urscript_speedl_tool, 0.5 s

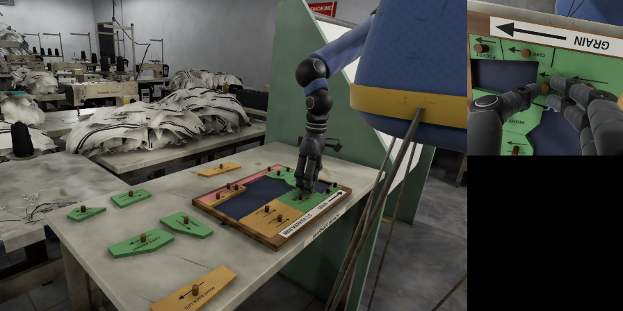R 261 385 847, 2 100 -1, -60 0 -80, 11, tips 0 -19 177, 15 17 178, -15 13 177. Base. Camera 427, 2 33 94, 100 -5 0

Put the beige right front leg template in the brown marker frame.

speedl(in_tool([-0.040, 0.005, -0.075, 0.01, -0.01, -0.12]), a=5)
rq_move(221)
set_thumb([0.000, -0.007, 0.000])
set_index([0.000, 0.009, 0.000])
set_middle([0.000, 0.010, -0.001])
set_base([0.000, 0.000, 0.000])
